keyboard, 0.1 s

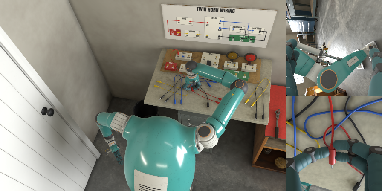R 90 1461 1023, 1 100 0, 97 -1 24, 6, tips 0 -16 129, 12 6 130, -12 8 131. L -478 1885 702, 40 38 -83, -21 93 32, 126, tips 0 75 145, 12 -74 147, -12 -74 147. Base. Camera 2340, -13 82 56, 99 16 0

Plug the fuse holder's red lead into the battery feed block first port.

R> x6
